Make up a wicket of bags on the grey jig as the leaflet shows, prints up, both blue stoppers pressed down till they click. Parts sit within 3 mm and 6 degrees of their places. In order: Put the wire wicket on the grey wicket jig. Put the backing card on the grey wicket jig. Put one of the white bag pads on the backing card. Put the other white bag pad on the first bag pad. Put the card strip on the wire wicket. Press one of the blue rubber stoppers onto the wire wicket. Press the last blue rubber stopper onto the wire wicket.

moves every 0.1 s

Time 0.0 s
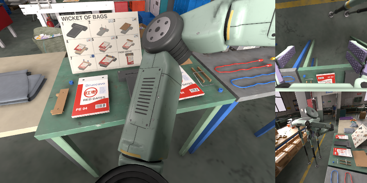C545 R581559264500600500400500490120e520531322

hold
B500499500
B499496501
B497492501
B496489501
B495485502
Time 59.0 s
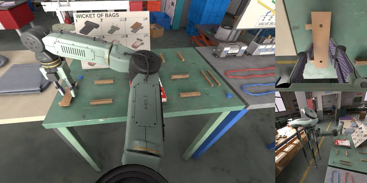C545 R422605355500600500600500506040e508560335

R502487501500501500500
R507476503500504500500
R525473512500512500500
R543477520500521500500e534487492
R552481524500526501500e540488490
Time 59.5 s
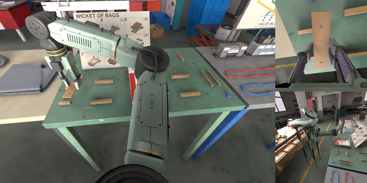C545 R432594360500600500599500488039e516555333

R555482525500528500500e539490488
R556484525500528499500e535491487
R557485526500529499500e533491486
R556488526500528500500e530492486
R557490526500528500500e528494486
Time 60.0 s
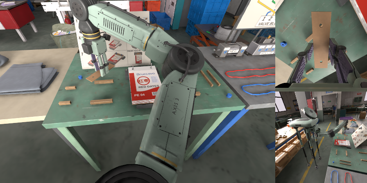C545 R464585374499600500579501438039e536551325

R557493526500529499500e524496487
R557494526500529499500e521496487
R557496526500529499500e518497488
R557497526500529500500e515497490
R552499524500526500500e511498492
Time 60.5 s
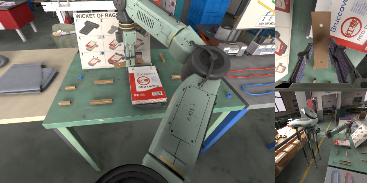C545 R493582386500600499539500408039e547549319

R545501520501522499500e507499496
R530507514501515499500e506503497
R514513507501507499500
R504511503
R500504500500500500500
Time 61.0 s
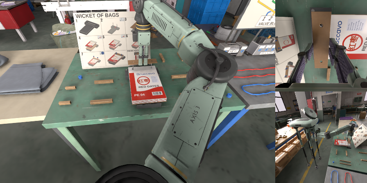C545 R510586394500600500510500401039e550551317

hold
hold
hold
R499502500
R499504500
R500506500500501499500
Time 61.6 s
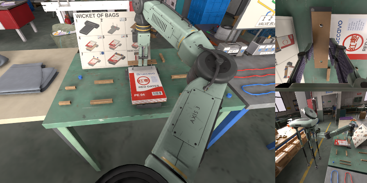C545 R510587394500600500510500401039e550551317

R500506500
R500506500
R500506500
R500506500
R500505500
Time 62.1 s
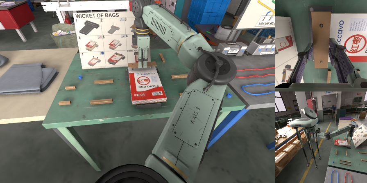C545 R510590394501600500509500400039e551553317

R500505500
R500505500
R500506500
R500506500
R500505500
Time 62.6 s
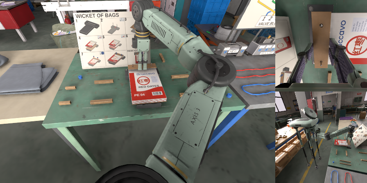C545 R509593394501600500509500400039e552555317

R500505500
R500505500
hold
hold
hold
hold
